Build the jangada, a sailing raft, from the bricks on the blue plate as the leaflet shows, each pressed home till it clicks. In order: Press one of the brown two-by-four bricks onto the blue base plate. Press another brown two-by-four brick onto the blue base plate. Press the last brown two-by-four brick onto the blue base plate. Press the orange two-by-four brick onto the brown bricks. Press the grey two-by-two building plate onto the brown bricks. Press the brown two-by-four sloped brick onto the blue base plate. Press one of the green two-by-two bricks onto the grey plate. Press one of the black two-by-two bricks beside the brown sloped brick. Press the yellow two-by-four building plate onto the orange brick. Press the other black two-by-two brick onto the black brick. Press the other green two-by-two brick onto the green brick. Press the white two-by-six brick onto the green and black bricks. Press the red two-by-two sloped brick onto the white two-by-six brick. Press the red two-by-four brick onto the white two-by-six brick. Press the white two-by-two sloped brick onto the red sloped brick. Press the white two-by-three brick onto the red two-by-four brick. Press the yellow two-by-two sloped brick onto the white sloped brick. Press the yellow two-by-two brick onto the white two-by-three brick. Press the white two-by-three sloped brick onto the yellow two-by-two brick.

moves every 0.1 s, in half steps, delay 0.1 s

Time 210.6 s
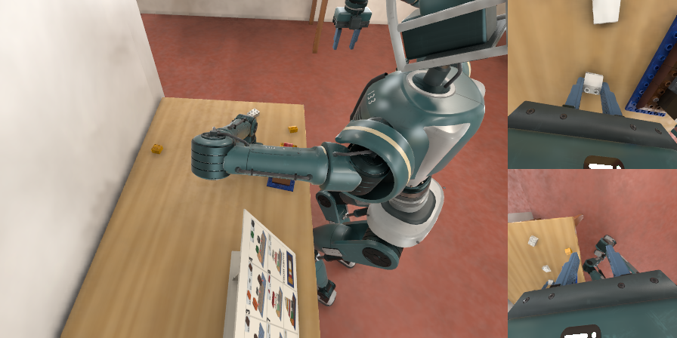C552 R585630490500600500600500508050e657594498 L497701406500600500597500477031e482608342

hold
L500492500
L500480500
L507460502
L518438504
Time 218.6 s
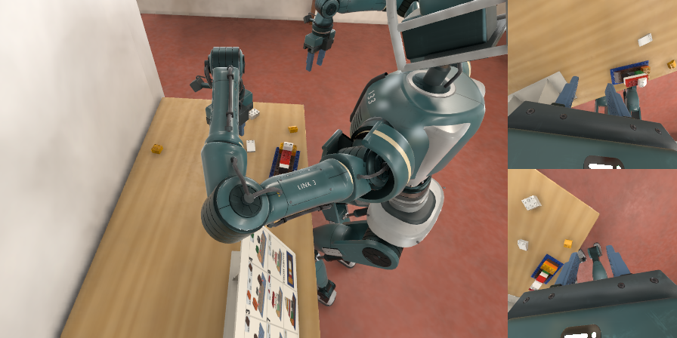C552 R559650487500600500571500571050e632594502 L488630375500600500564500577051e495590301

R406572491501426502500
R405570489501426502500
R405570489503424501500e405534476
R405570489501424502500e404536468
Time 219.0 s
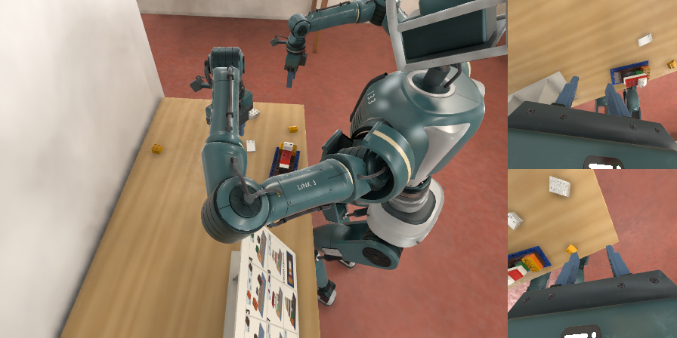C552 R538666485501600499522500598050e611601500 L488630375500600500564500577051e495590301

R406570491501426502500e410540462
R408570492501428502500
R414564492503434501500
R425556492501440502500
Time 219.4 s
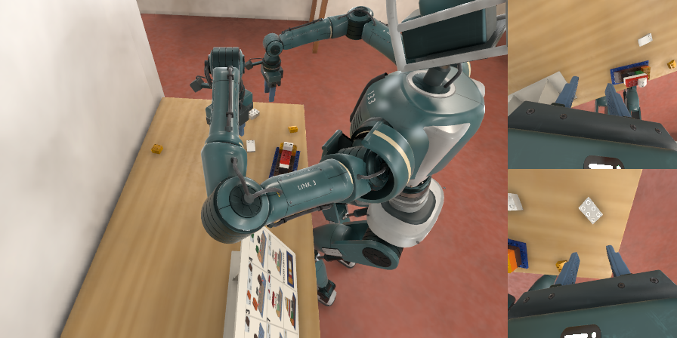C552 R518682483501600499466501594050e590610492 L488630375500600500564500577051e495590301

R441546495501450502500
R457538498501462502500
R476528498501476502500
R491520499501486502500
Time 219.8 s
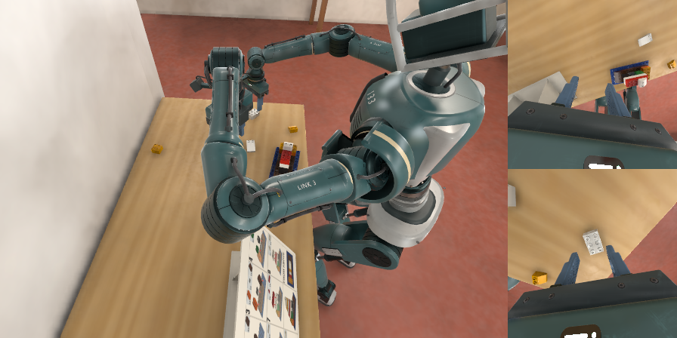C552 R505694481501600499432501573050e577621480 L488630375500600500564500577051e495590301

hold
R499502503503498501500
hold
R500500500500500500500
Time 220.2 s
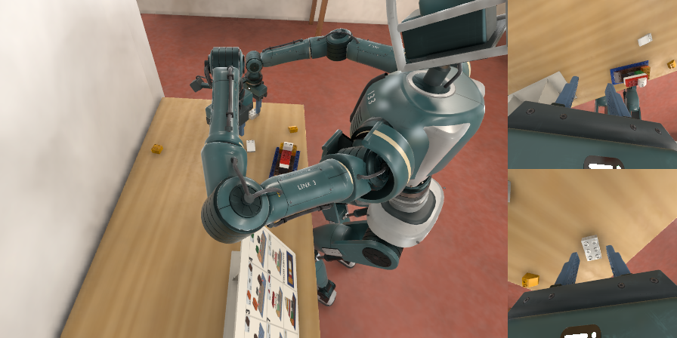C552 R504695481500600500429500570050e577621480 L488630375500600500564500577051e495590301

R500502500
R503514501
R505526502
R503530503
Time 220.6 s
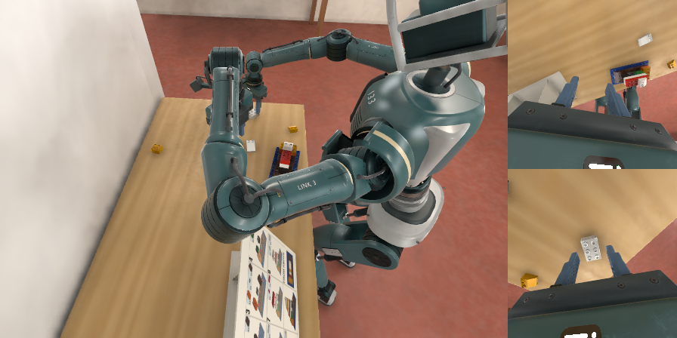C552 R504697481500600500429500570050e577622480 L488630375500600500564500577051e495590301

R501526502
R499516498500498500500
hold
R500500500
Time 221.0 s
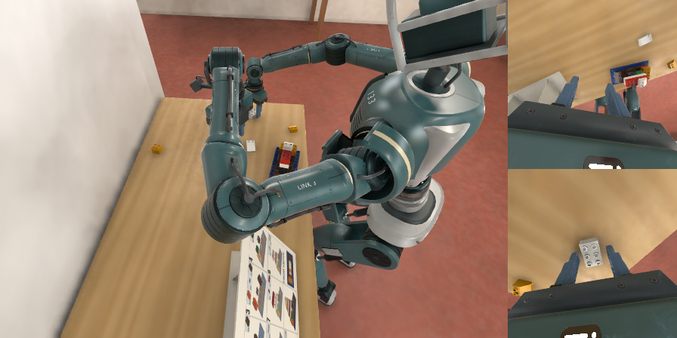C552 R505702482500600500428500570050e576625479 L488630375500600500564500577051e495590301

hold
R501500502500500500460
R500500500500500500460
R500500500500500500460
R500500500500500500464
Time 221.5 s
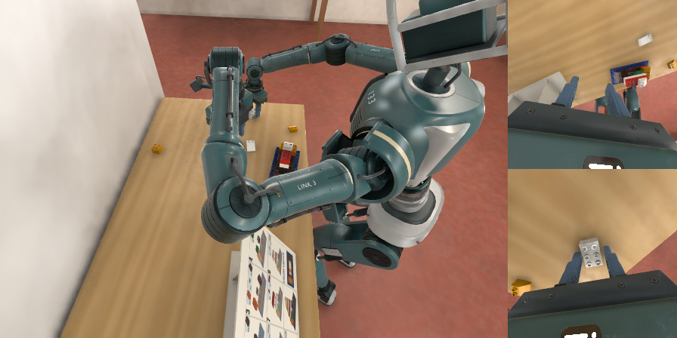C552 R505702482500600500428500570036e577625479 L488630375500600500564500577051e495590301

hold
hold
R500498500
R500486500e499486503
R501470497e505476509
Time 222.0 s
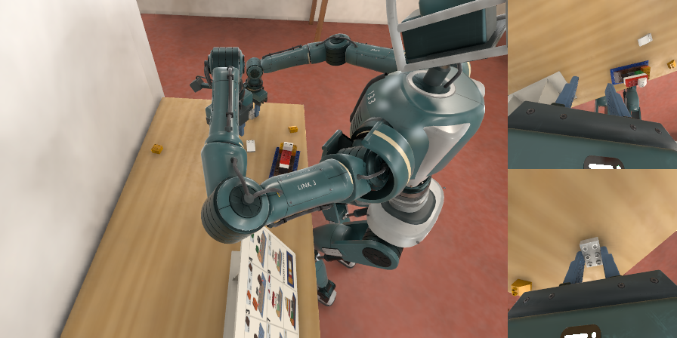C552 R505702482500600500428500570030e577625479 L488630375500600500564500577051e495590301

R505452485500498500500e507466514
R511438471500494500500
R522434441500488500500
R531440413499484498500
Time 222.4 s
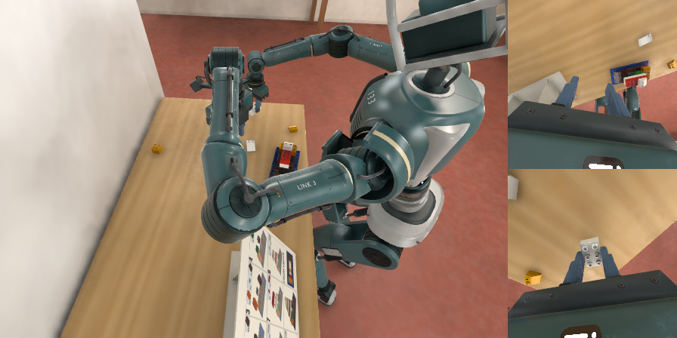C552 R506692478500600500427499568030e578618482 L488630375500600500564500577051e495591301

R536450398499480498500
R539456395499480498500e505462502
R539460393499480498500
R538462391499478498500
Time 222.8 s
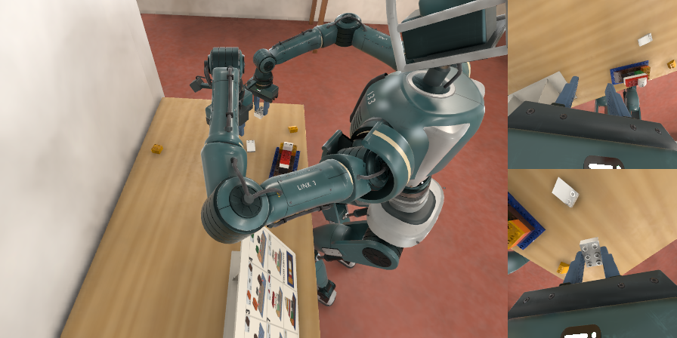C552 R514679455499600501417499556030e581607484 L488630375500600500564500577051e495591301

R538462391499478498500
R538462391499478498500
R538460391500478500500e473468467
R538462391500480500500e472470463
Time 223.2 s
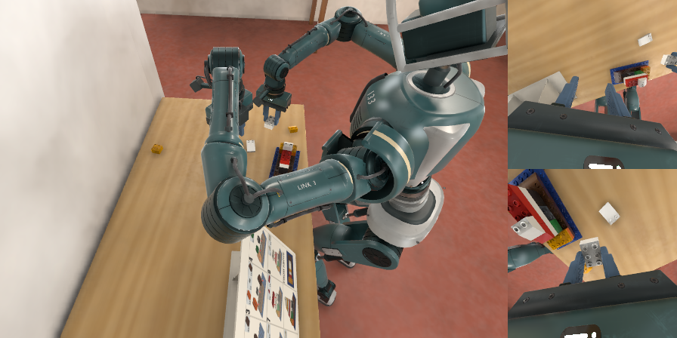C552 R521671434500600501410500543030e578604481 L488630375500600500564500577051e495591301

R537468396497480499500e468478456 L500500500
R535478401497480499500
R529494420500484500500
R520510442500488500500
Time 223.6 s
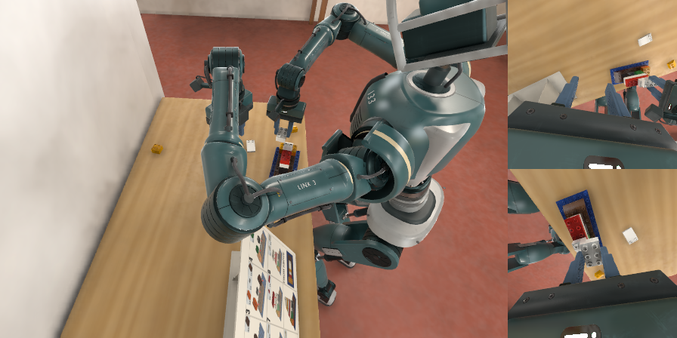C552 R530664409500600500404500527030e570598470 L488630375500600500564500577051e495590301

R510518469
R502520489
R499514498
R500506500
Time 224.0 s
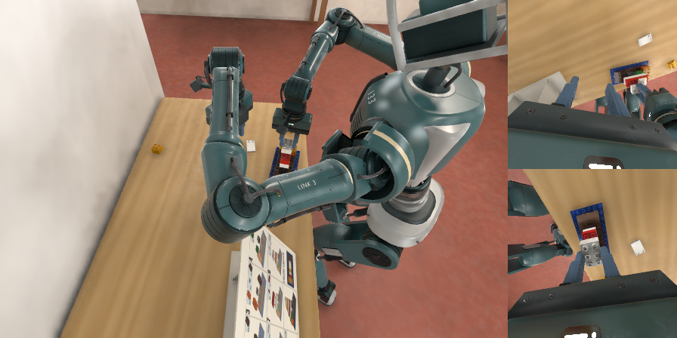C552 R532667403500600500403500524030e568600468 L488630375500600500564500577051e495590301

hold
hold
hold
R499510498500498500500
R501520496
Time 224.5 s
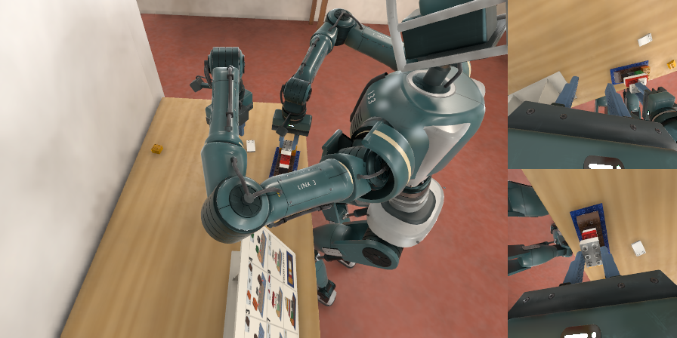C552 R532668403500600500403500524030e568600468 L488630375500600500564500577051e495590301

R501522497
R503518501498500501500
R501516502
R501514502
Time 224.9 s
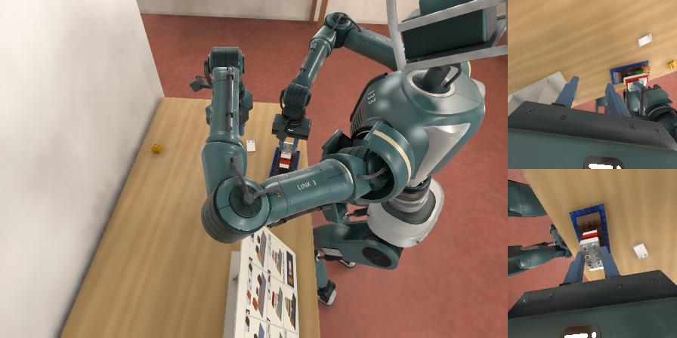C552 R532672402500600499403500523030e567603468 L488630375500600500564500577051e495590301

R500510500
R500508500
hold
hold
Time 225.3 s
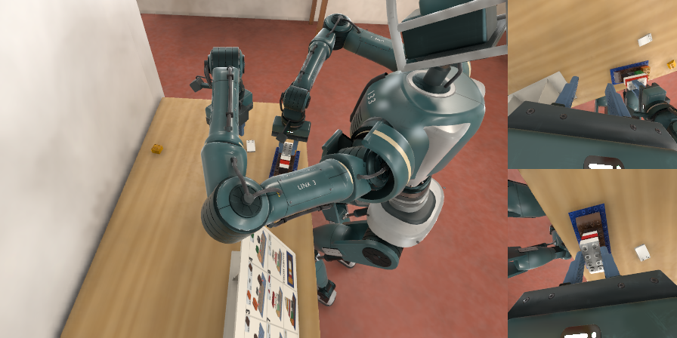C552 R532675403499600499403500523030e567604468 L488630375500600500564500577051e495590301

hold
R500502500
R499506498
R499512498
R500518500
R500522500499500498500
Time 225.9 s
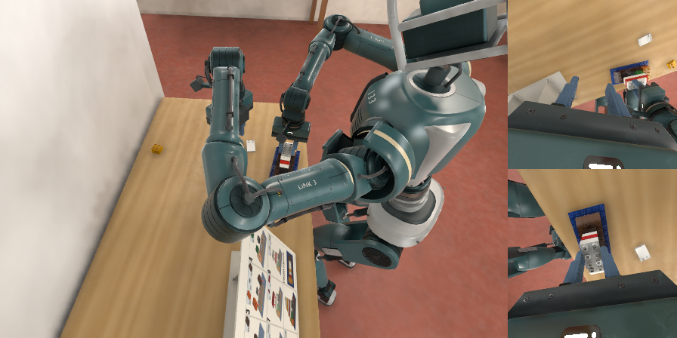C552 R532675403499600499403499523030e567604467 L488630375500600500564500577051e495590301

R500520500499500496500e496508495
R500520500499500498500e499500498
R500518500501500502500e500502500
R500512500
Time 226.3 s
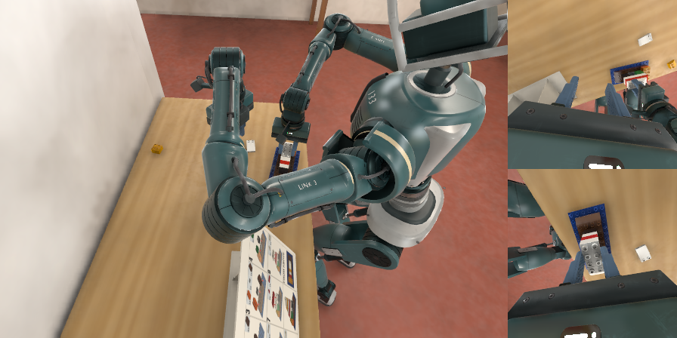C552 R532676403500600499403500523030e567604467 L489630375500600500564500577051e495590301

R500504500500500500500
hold
R500502500
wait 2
R500502500500500500522
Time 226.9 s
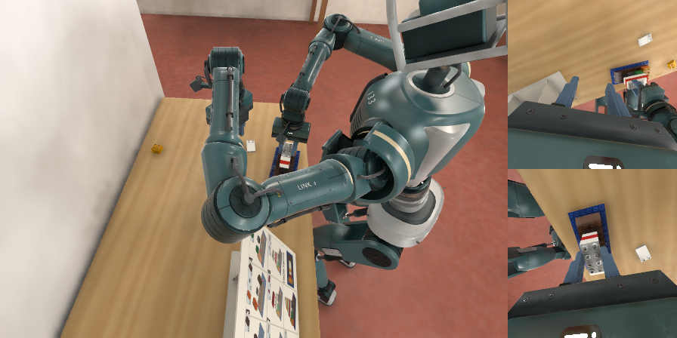C552 R532675403499600499403500523030e567604467 L488630375500600500564500577051e495590301

hold
hold
hold
hold
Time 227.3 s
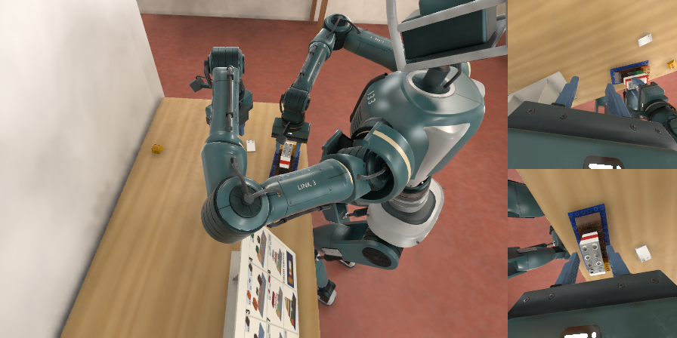C552 R532676403499600499403500523052e567604467 L488630375500600500564500577051e495590301

hold
R500494500
R500480500
R501472508500498500500
R505472520499494498500
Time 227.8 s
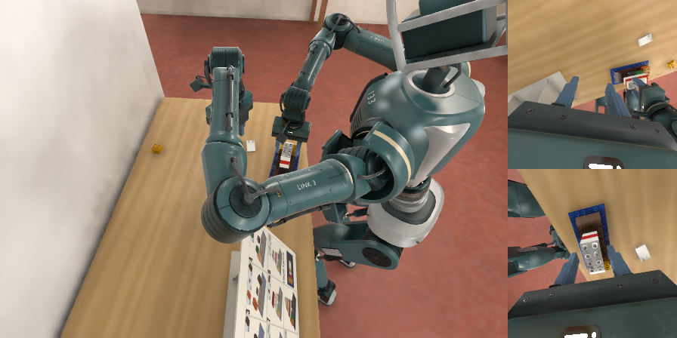C552 R532674403499600499403500523052e567603467 L488630375500600500564500577051e495590301

R512488545499490498500
R515512573500484500500
R521532595500480500500
R525542606502476499500e563514569
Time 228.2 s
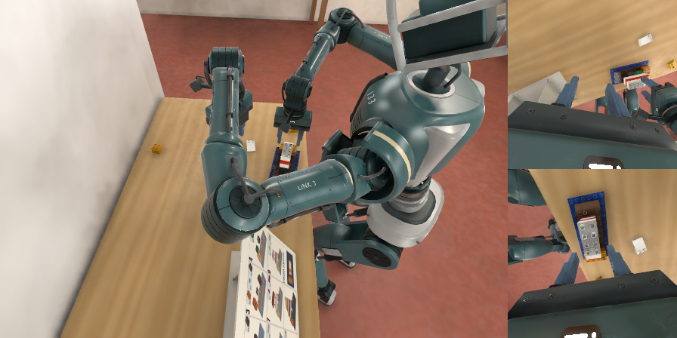C552 R534672412500600499401500515052e573603475 L488630375500600500564500577051e495590301

R526548610502474499500e567512563
R525548608500476500500
R525548608500476500500
R523548606502476499500
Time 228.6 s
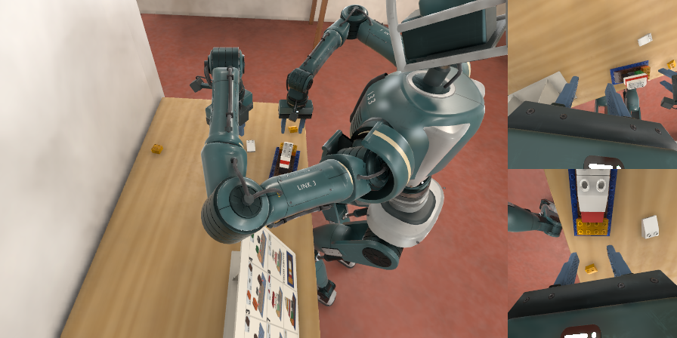C552 R540682435500600499400500497052e588606490 L488630375500600500564500577051e495591301

R521544595502478499500
R517536579500484500500
R512532553500488500500
R507526525
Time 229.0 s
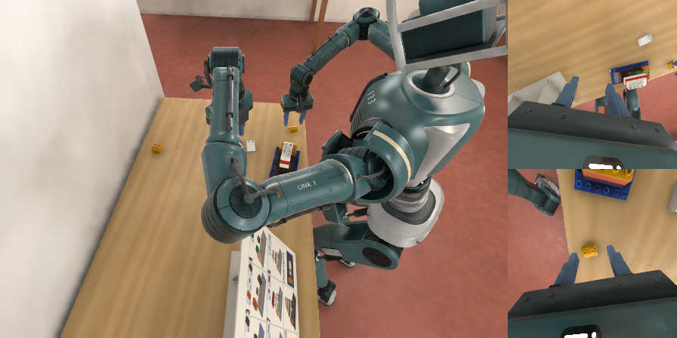C552 R545691456500600499402500481052e602611498 L488630375500600500564500577051e495591301

R501518508
hold
hold
hold
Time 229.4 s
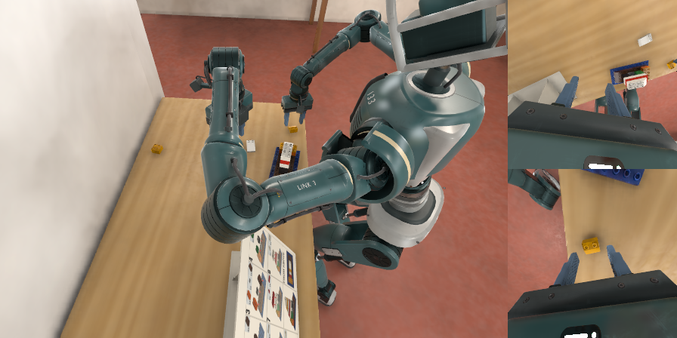C552 R546695460500600500402500478052e604614499 L488630375500600500564500577051e495590301

R500500500
R500502500
R501514497e493498498
R503526497e492504496
R501530497e495516498
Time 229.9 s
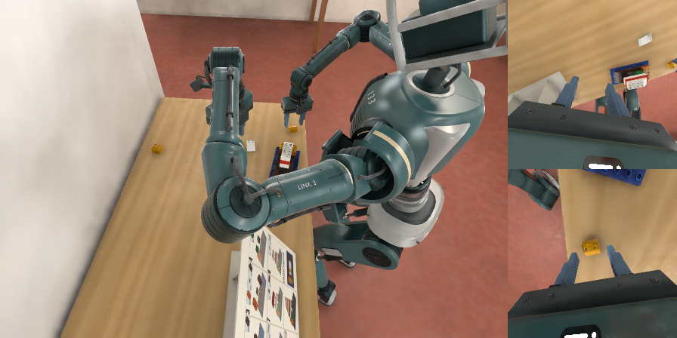C552 R546698459500600500402500478052e603614498 L488630375500600500564500577051e495590301

R499526498e497518499
R500516500e497508499
hold
hold
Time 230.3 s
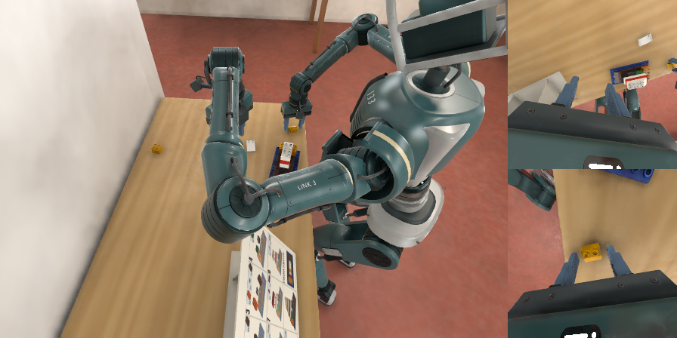C552 R546702459500600500402500478052e602616498 L488630375500600500564500577051e495591301

hold
R500500500500500500460
R500500500500500500460
R500500500500500500460
R500500500500500500460
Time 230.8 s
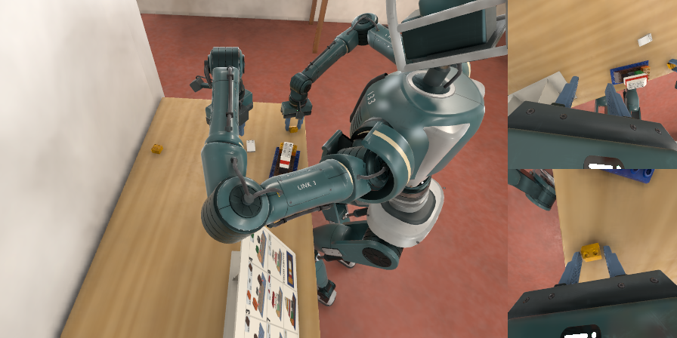C552 R546702459500600500402500478036e602616498 L488630375500600500564500577051e495591301

hold
hold
R500492500
R500480500
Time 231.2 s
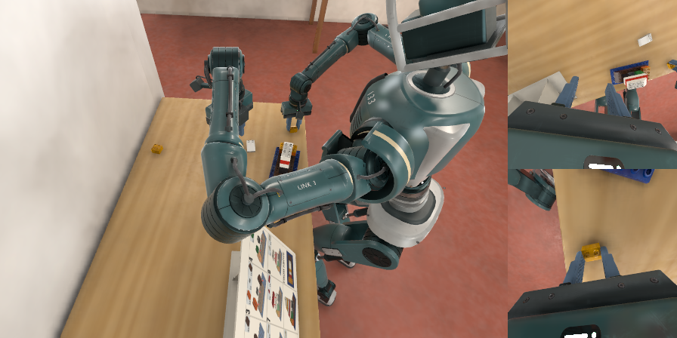C552 R546702459500600500402500478030e602616498 L488630375500600500564500577051e495590301

R497460492
R497440480500504500500
R492426458500510500500
R484426431500518500500
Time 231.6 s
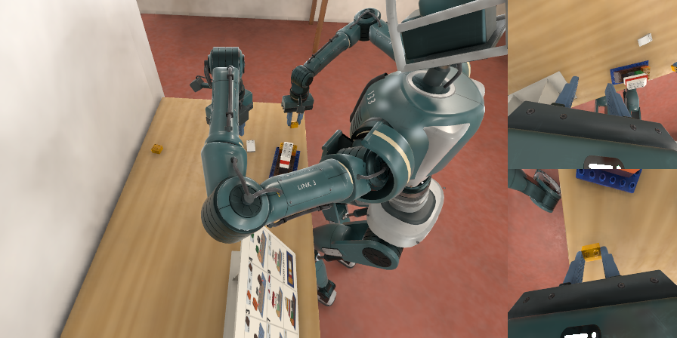C552 R545691456500600500402500481030e602612498 L488630375500600500564500577051e495590301

R479430412500522500500e442464468
R478436402500524500500e432464456
R477440398500526500500e429466449
R477444398499526498500e431468444
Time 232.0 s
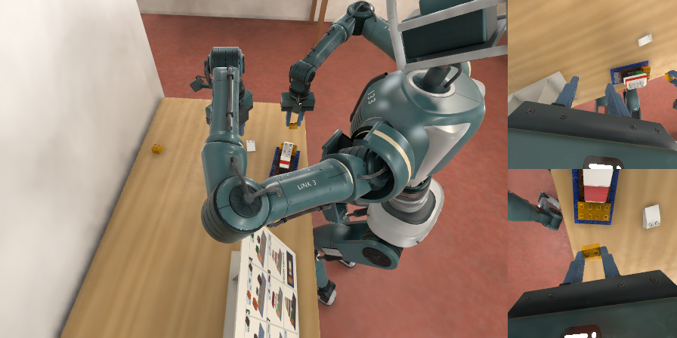C552 R540675434500600500400500500030e587602489 L488630375500600500564500577051e495590301

R475446400500524500500
R477454404498524501500
R481470416498522501500
R484492436500516500500
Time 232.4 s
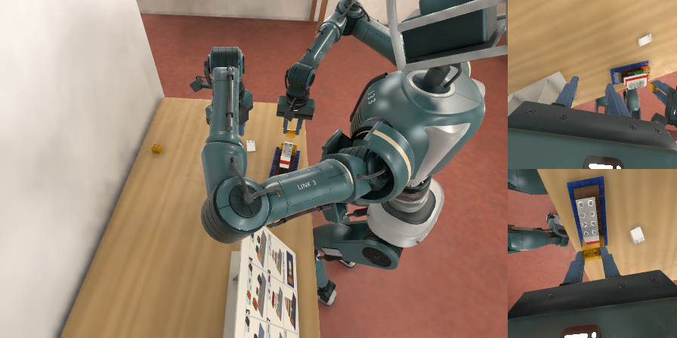C552 R535665415500600500401500516030e577598479 L488630375500600500564500577051e495590301

R490508459500510500500
R495516480
R499516496
R500510500
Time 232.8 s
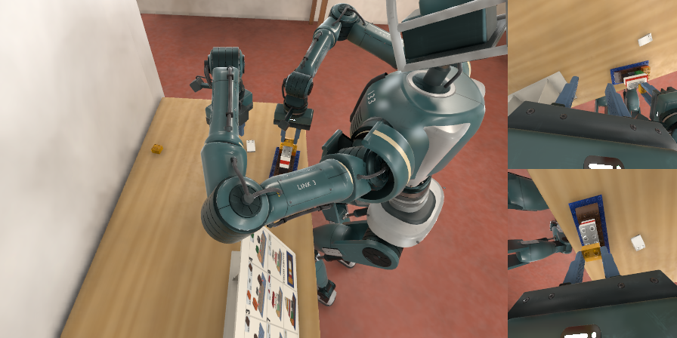C552 R533667408500600500403500523030e570599471 L488630375500600500564500577051e495590301

R500504500
R500502500
hold
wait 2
R501506502498500501500
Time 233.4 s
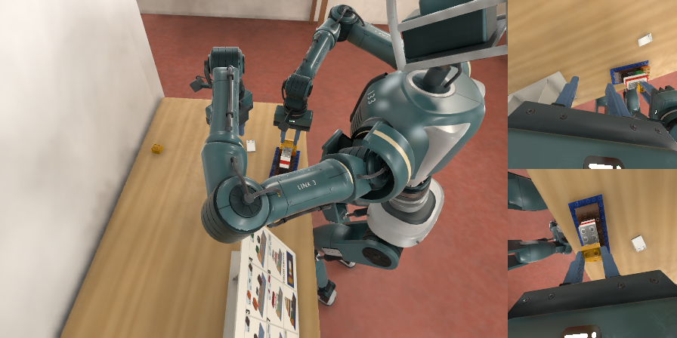C552 R533668408500600500403500522030e570599471 L488630375500600500564500577051e495590301

R499512503
R499514503e500500500
R500510500
hold
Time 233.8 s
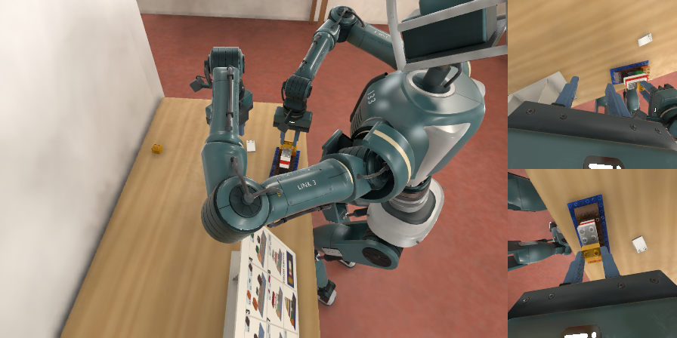C552 R533670408500600499403500523030e571599472 L488630375500600500564500577051e495590301

hold
R500510500499502503500
R500516500
R500518500499500498500
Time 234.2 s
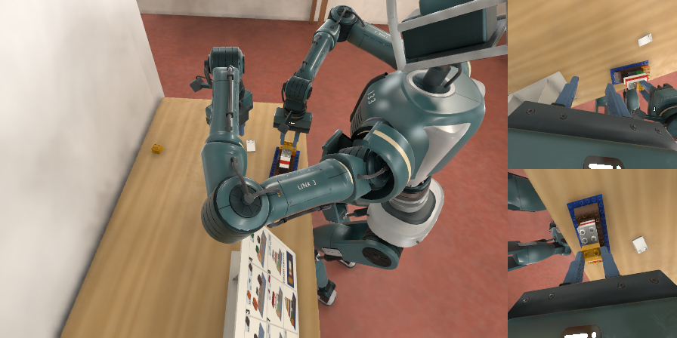C552 R533671408499600499403499523030e571600472 L488630375500600500564500577051e495590301

R500518500
R500516500500500500500
R500516500501500504500
R500510500
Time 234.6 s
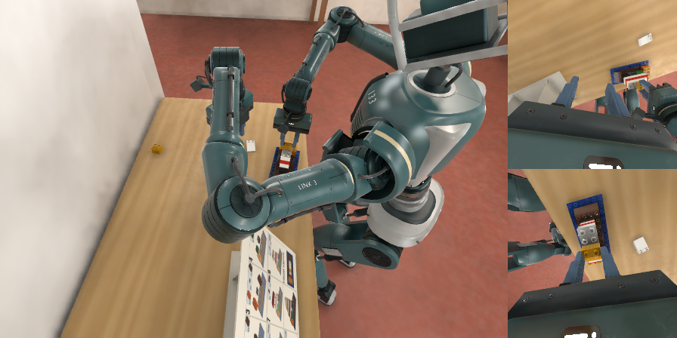C552 R533671408499600499403500523030e570600472 L488630375500600500564500577051e495590301

R500504500500500500500
R500502500
hold
hold
hold
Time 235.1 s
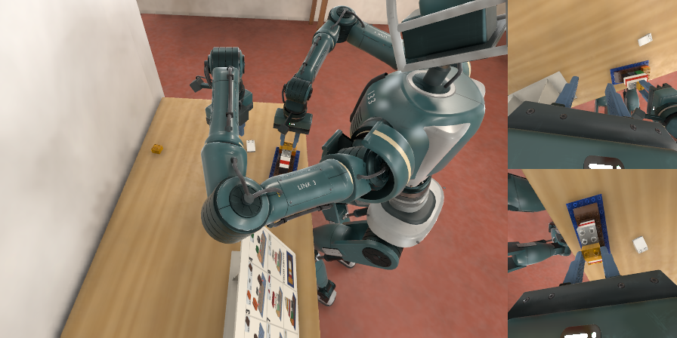C552 R533671408499600500403499523030e570600472 L488630375500600500564500577051e495590301

R500502500500500500522
hold
hold
hold
hold
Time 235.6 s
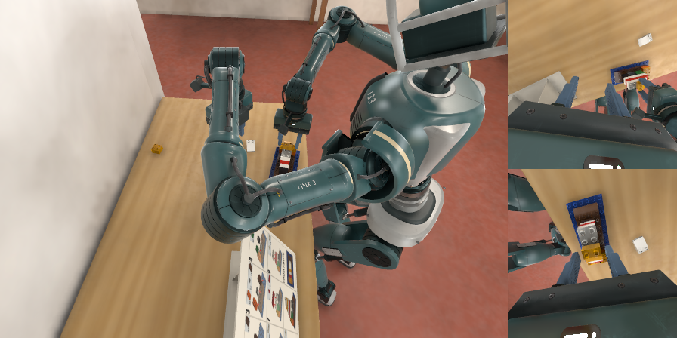C552 R533671408499600500403499523050e570600472 L488630375500600500564500577051e495590301

hold
R500492500
R500480500
R501472508
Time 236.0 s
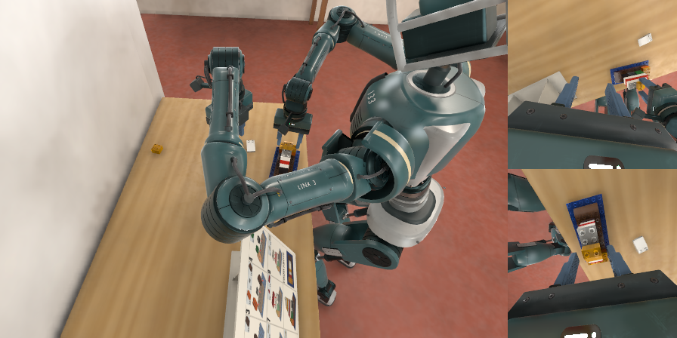C552 R533671408499600500403499523052e570600472 L488630375500600500564500577051e495590301

R504470524
R508482552
R512504583
R516522605e564510568
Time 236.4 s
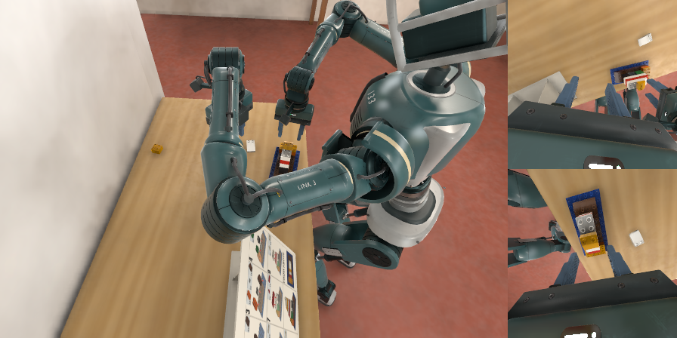C552 R534665414499600500403499523052e575597476 L488630375500600500564500577051e495590301

R517528615e573514568
R518532617e574516561
R518534617e574518552
R518534617e576520547
